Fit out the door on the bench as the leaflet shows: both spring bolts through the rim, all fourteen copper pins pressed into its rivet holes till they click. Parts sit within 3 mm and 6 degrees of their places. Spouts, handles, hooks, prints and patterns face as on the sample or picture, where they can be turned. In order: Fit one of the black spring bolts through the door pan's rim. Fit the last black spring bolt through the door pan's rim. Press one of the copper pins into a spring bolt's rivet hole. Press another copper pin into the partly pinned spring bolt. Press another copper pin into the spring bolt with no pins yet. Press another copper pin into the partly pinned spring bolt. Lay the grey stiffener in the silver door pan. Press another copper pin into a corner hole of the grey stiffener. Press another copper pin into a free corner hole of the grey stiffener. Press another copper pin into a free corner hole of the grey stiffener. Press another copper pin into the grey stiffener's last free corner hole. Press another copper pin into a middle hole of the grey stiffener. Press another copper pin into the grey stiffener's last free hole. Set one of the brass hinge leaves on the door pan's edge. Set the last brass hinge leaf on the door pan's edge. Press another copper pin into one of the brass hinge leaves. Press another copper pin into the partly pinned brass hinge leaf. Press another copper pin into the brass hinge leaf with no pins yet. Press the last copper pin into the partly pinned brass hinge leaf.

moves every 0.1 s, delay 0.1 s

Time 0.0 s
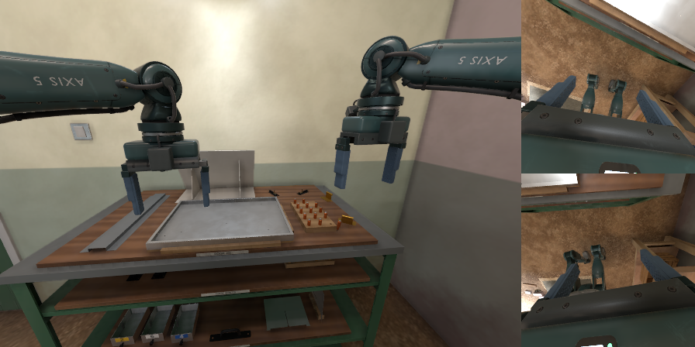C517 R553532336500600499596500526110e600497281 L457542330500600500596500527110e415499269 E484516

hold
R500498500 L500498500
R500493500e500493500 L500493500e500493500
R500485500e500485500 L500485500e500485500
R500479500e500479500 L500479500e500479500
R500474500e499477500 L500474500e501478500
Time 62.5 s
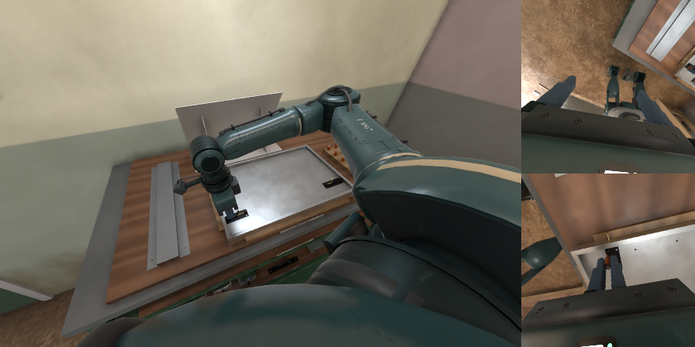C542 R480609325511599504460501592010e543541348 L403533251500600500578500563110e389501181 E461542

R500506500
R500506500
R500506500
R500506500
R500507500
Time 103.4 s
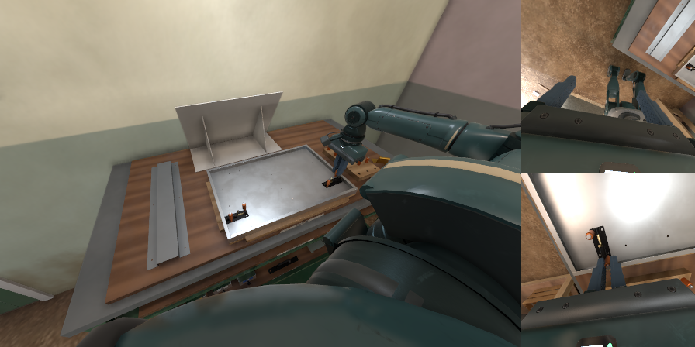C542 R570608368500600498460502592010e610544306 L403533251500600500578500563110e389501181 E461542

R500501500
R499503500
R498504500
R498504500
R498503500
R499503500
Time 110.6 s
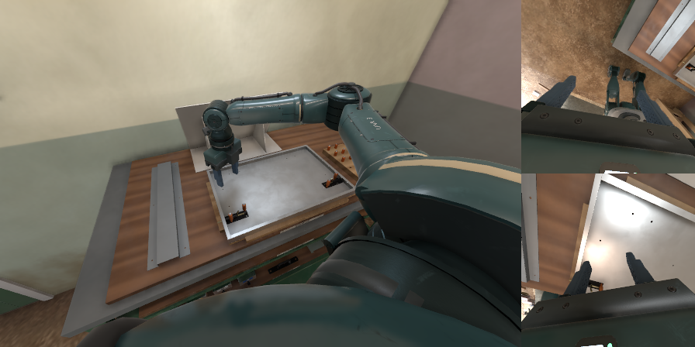C542 R469603356501600499562500579063e542540348 L403534251500600500578500563110e389501181 E461542

R445500492499518501500e445502496
R445500492499518500500e446500491
R444500493500518500500
R446500493500517500500
R451500494500516501500
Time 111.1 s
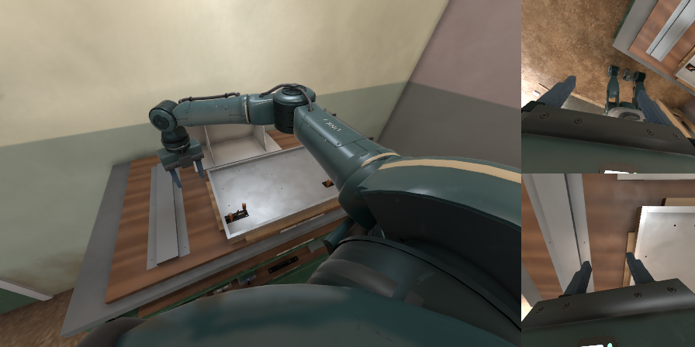C542 R439603352501600498584500554063e512540342 L403533251500600500578500563110e389500181 E461542

R459501495500513501500
R467502496501509501500
R473504497501506500500
R480507499
R486509499500501500500
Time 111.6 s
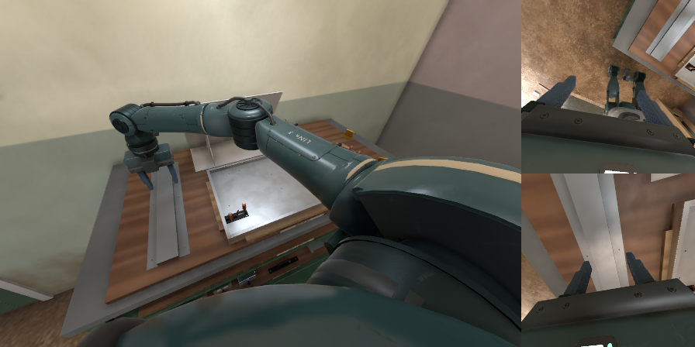C542 R422604350501600499592499540063e493543332 L403533251500600500578500563110e389500181 E461542

R493506500
hold
hold
hold
hold
R500509500
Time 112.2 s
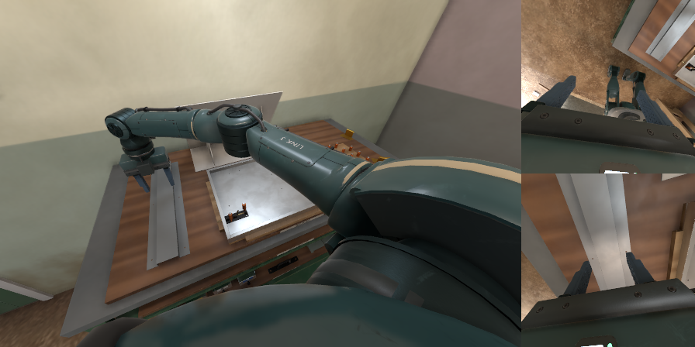C542 R420606349501600499592500540063e491544330 L403533251500600500578500563110e389500181 E461542

R500519500
R500526499
R500525500501500500500
R500521500
R500514500
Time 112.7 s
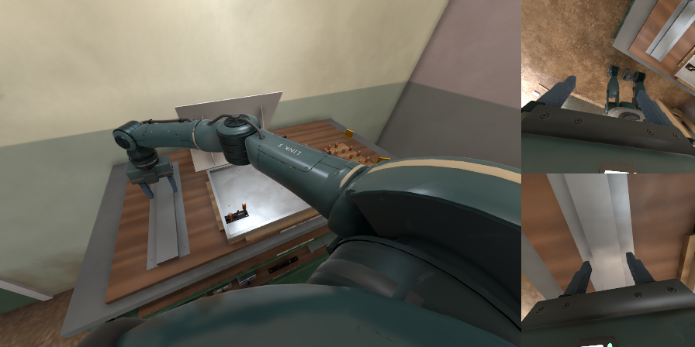C542 R420617349501600499592499540063e490550328 L403533251500600500578500563110e389500181 E461542

R500507500
hold
hold
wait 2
R500500500500500500460
R500500500500500500460
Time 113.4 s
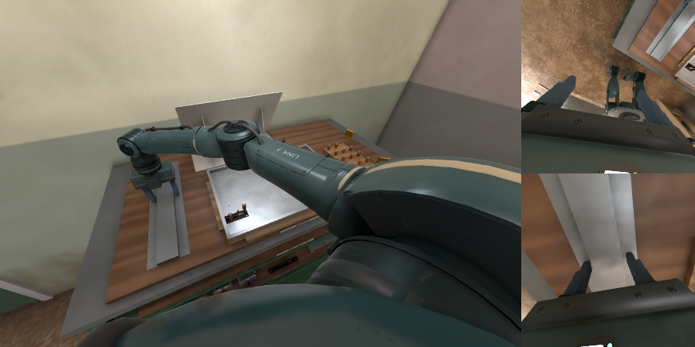C542 R420619349501600499592499540062e490551328 L403533251500600500578500563110e389500181 E461542

R500500500500500500460
R500500500500500500490
R500500500500500500490
R500500500500500500490
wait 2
R500497500e498495500
R500491500
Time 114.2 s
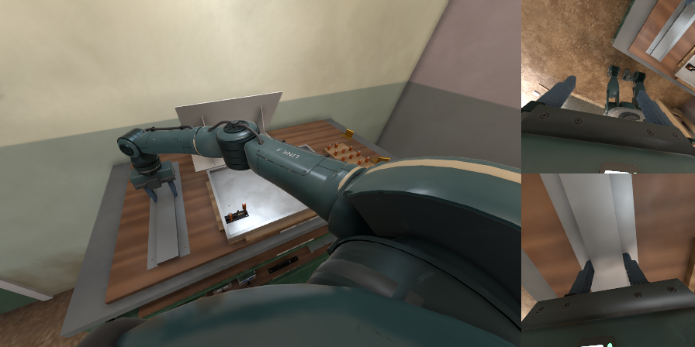C542 R420619349501600499592499540051e490551328 L403533251500600500578500563110e389501181 E461542

R500480500
R500470500
R500467500
R500472500
R500483500
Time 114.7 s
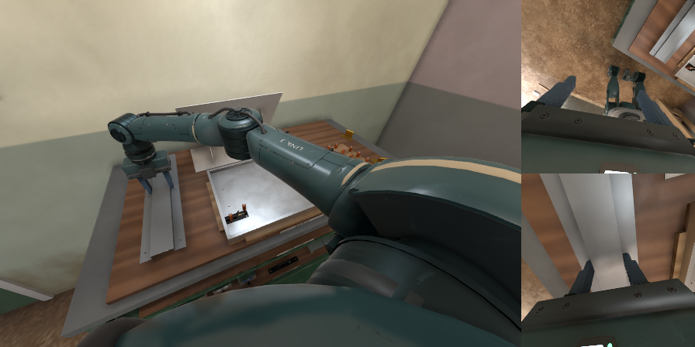C542 R420606349501600500592499540051e491544330 L403534251500600500578500563110e389501181 E461542

R500493500
hold
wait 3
B500499501
B498496503
B496491506
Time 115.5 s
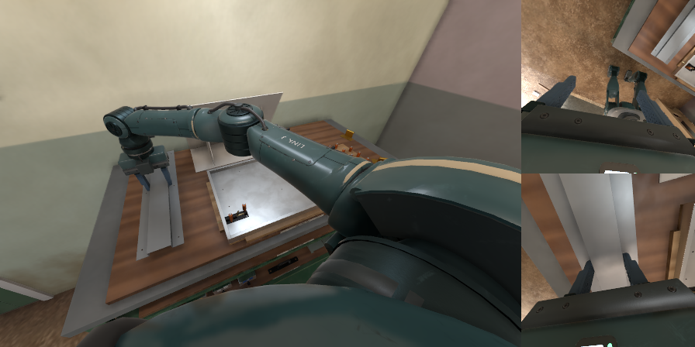C542 R420605349501600500592499540051e492544330 L403534251500600500578500563110e389501181 E461542

B494485508
B492481511
B491477514
B489473517
B488469519
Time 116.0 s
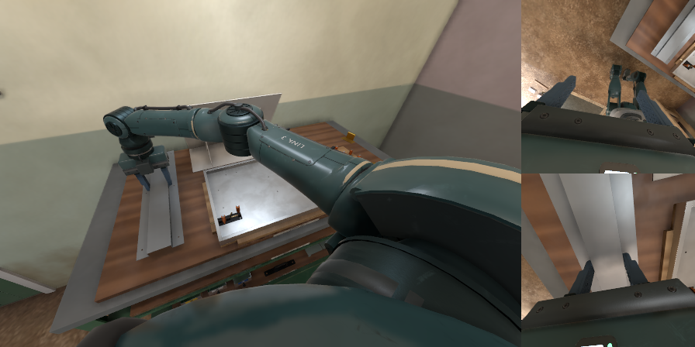C542 R420605349501600500592499540051e492544330 L403534251500600500578500563110e389501181 E461542

B487467521
B486465522
B485463523
B485462523
B485462523
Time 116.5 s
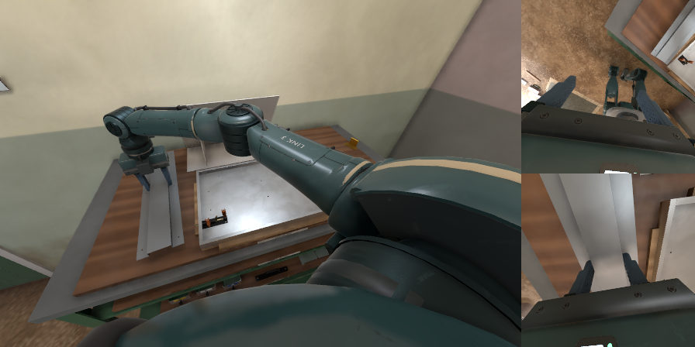C542 R420605349501600500592499540051e491544330 L403534251500600500578500563110e389501181 E461542

R500499500 B485462523
B486463523
B487465522
B487468520
B488471518
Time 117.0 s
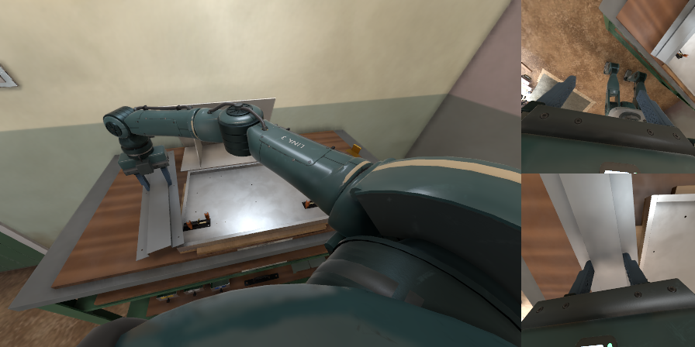C542 R420605349501600499592499540051e491544330 L403534251500600500578500563110e389501181 E461542

B489474516
B491477514
B493482511
B495487508
B497492505
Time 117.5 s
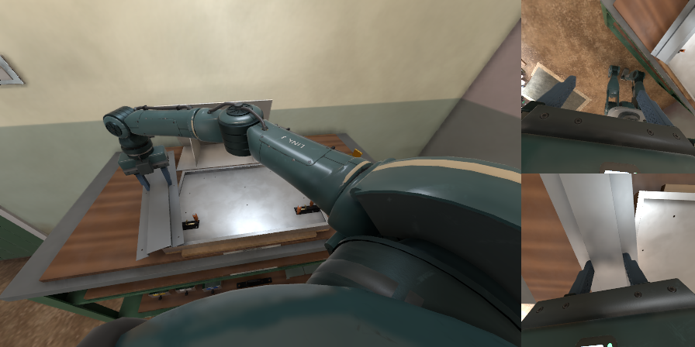C542 R420605349501600499592499540051e491544330 L403533251500600500578500563110e388501181 E461542

B498496502
hold
hold
hold
hold
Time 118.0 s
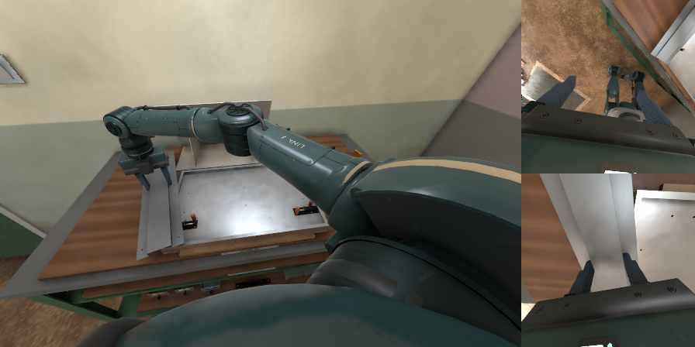C542 R420605349501600499592499540051e492544330 L403534251500600500578500563110e389501181 E461542

hold
R508499500500498500500
R517499500500496500500
R527499500500489500500
R532498500500482500500
R534498500499479500500
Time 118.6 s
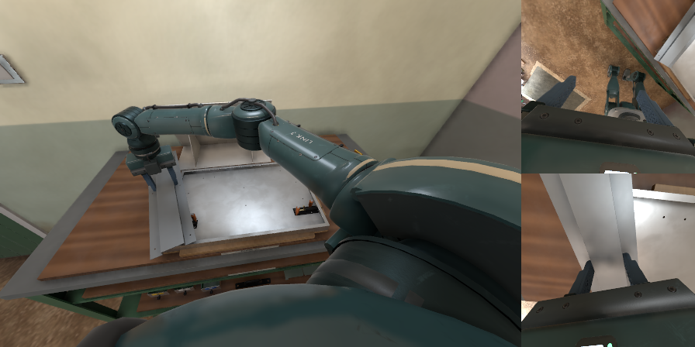C542 R428605349501600500586499550051e504543338 L403534251500600500578500563110e389501181 E461542

R535499499499478500500
R535500499500478500500
R534499500500478500500e534496512 Le500500500
R534499500499478499500e533496510
R534499500499477499500e533498508
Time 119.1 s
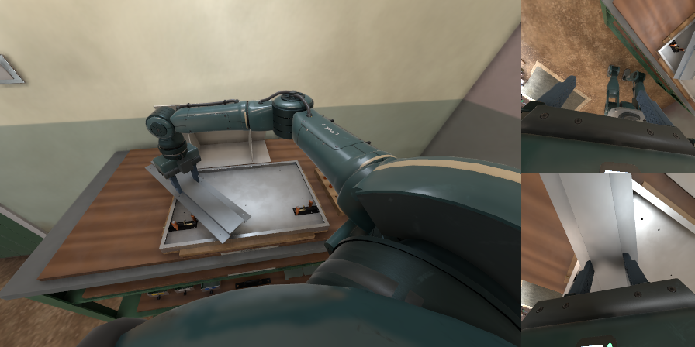C542 R447605349500600499559501581051e523542346 L403534251500600500578500563110e389501181 E461542

R535500500500478499500e533498506
R534500500500478499500
R534499500500478499500
R534499500500478500500
R533499500500480500500
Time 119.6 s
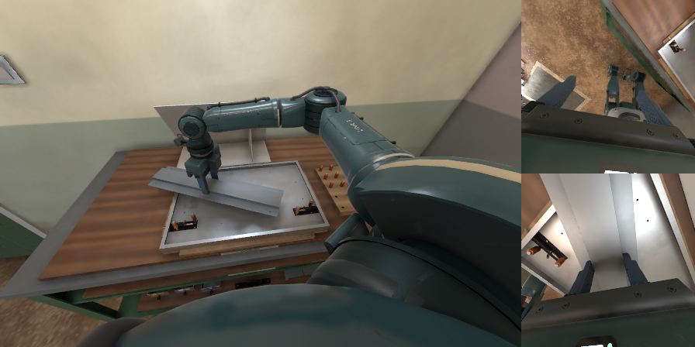C542 R465605349501600499520501598051e541542348 L403534251500600500578500563110e389501181 E461542

R529500500500482499500
R522500500500486499500
R516500500500490499500
R513499500500493499500
R512499500500494499500
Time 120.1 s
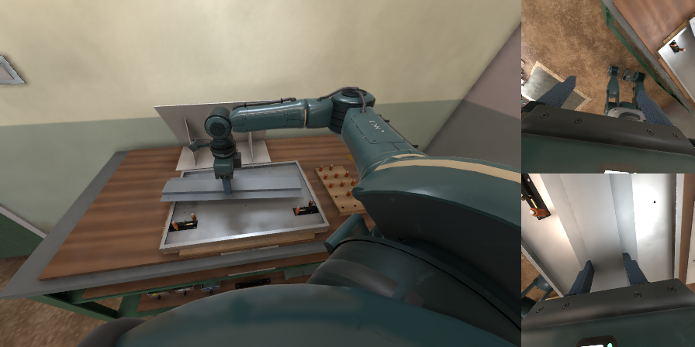C542 R478605349501600499492502600051e552542347 L403534251500600500578500563110e389501181 E461542

R512500500500496500500
R512500500500497500500
R511501500
R510501500
R506501499
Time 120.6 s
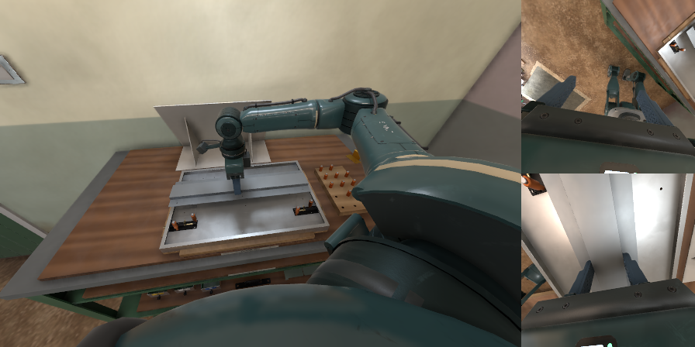C542 R484606349501600498486502599051e558542346 L403534251500600500578500563110e389501181 E461542

R502500500
hold
hold
R500499500500499500500
hold
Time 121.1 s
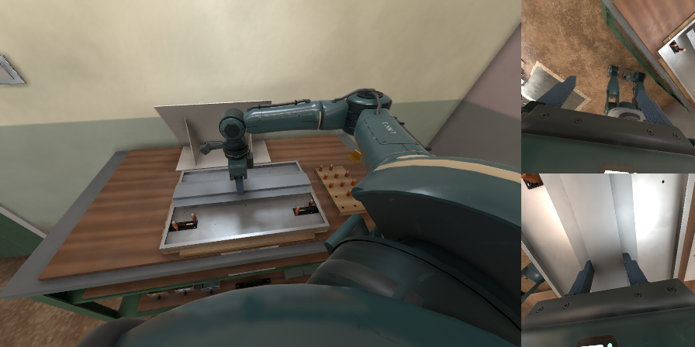C542 R485606349501600498485502599051e558542346 L403534251500600500578500563110e389501181 E461542

hold
R500506500
R500513500500501500500e497500501
R499516499e496501501
R499515500e498505500
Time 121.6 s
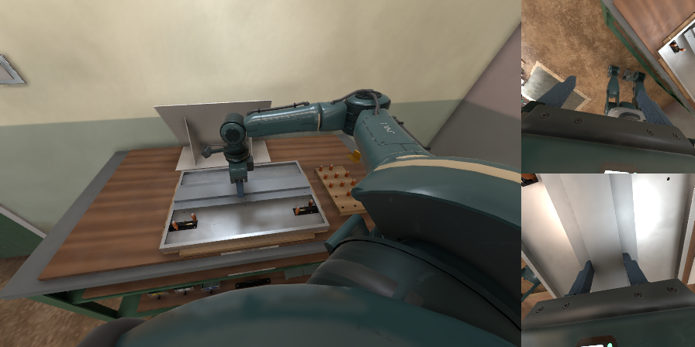C542 R485611349501600498486502599051e558542346 L403533251500600500578500563110e389500181 E461542

R500514500
R500512500
R500510500
R500507500
hold
